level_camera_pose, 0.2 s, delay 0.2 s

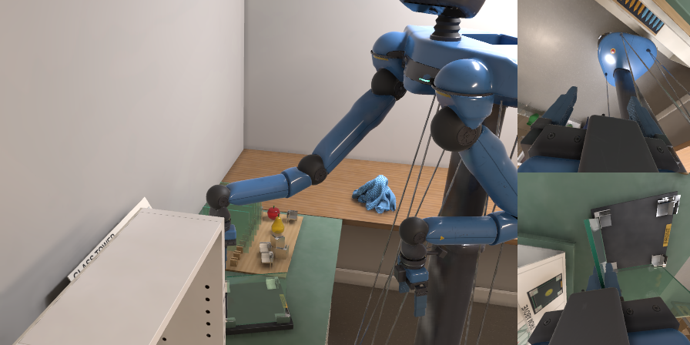R -103 888 1318, 1 100 -7, 99 0 16, 9. L 441 883 1150, 12 99 2, -14 0 99, 94. Base. Camera 1060, 1 40 92, 100 -2 0
R474722579501600493599500516009 L610721537512599502486500599094 B500500500

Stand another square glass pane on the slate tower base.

R474724578501600497599500515000
